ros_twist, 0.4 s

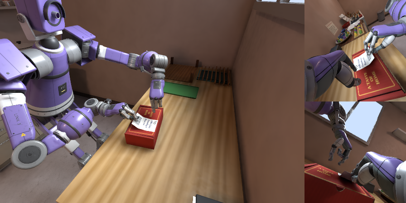R 501 -24 927, 81 9 -57, 58 -8 81, 0, tips 15 39 123, 23 48 125, 6 51 124, -10 43 56. L 565 61 944, 0 0 -100, -28 96 0, 14, tips 15 -26 125, 15 -68 126, 6 -43 74, -10 -40 66. Base. Camera 756 -445 1372, -30 75 -59, 93 36 -2

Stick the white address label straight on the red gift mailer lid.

right_twist: {linear: {x: 0.000, y: 0.000, z: 0.000}, angular: {x: 0.00, y: 0.00, z: 0.00}}
right_gripper: {position: 0.000}
right_thumb: {thumb_x: 0.000, thumb_y: 0.000, thumb_z: 0.000}
right_index: {index_x: 0.000, index_y: 0.000, index_z: 0.000}
right_middle: {middle_x: 0.000, middle_y: 0.000, middle_z: 0.000}
right_ring: {ring_x: 0.000, ring_y: 0.000, ring_z: 0.000}
left_twist: {linear: {x: 0.009, y: -0.039, z: -0.005}, angular: {x: 0.00, y: 0.00, z: 0.00}}
left_gripper: {position: 0.015}
left_thumb: {thumb_x: 0.000, thumb_y: 0.000, thumb_z: 0.000}
left_index: {index_x: 0.000, index_y: 0.000, index_z: 0.000}
left_middle: {middle_x: 0.000, middle_y: 0.000, middle_z: 0.000}
left_ring: {ring_x: 0.000, ring_y: 0.000, ring_z: 0.000}
cmd_vel: {linear: {x: 0.000, y: 0.000}, angular: {z: 0.000}}
